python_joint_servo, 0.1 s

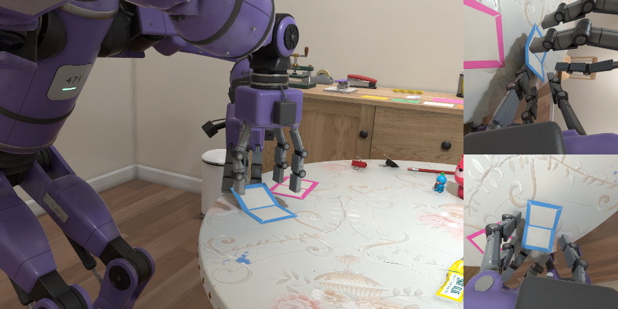R joints 131 52 -94 107 -83 74 -67, 551 11 802, 0 0 -100, -53 -85 0, 84. L joints 59 84 -46 137 51 -24 108, 491 40 788, 38 -75 -54, 25 -48 84, 28. Torso joints 276. Camera 876 -670 1061, -48 83 -27, 86 51 3
right.servo_j([2.283, 0.915, -1.645, 1.864, -1.453, 1.291, -1.173])
right.gripper.move(0.084)
left.servo_j([1.035, 1.459, -0.802, 2.399, 0.897, -0.415, 1.880])
left.gripper.move(0.028)
torso.move(0.276)

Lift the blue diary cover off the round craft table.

right.servo_j([2.299, 0.933, -1.631, 1.868, -1.432, 1.311, -1.186])
left.servo_j([1.035, 1.459, -0.802, 2.399, 0.896, -0.417, 1.881])
